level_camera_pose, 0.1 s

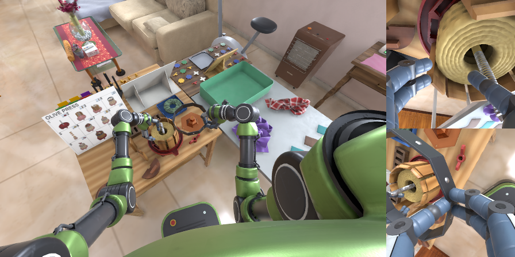R 69 655 424, -31 92 22, 85 37 -38, 0, tips 0 -7 145, 12 7 146, -12 7 146. L -218 805 449, 31 95 -9, 50 -8 86, 44, tips 0 30 144, 12 -30 146, -12 -32 146. Base. Camera 1757, 0 86 51, 100 0 0
R517664356469592522585537462000t500500500i500500500m500500500 L445701362531595491550492586044t500500500i500500500m500500500 B500500500

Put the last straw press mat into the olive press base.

R517663356468592523584538462000t500523486i500483491m500483491 L442690360530595491550493586035t500495502i500506501m500507500
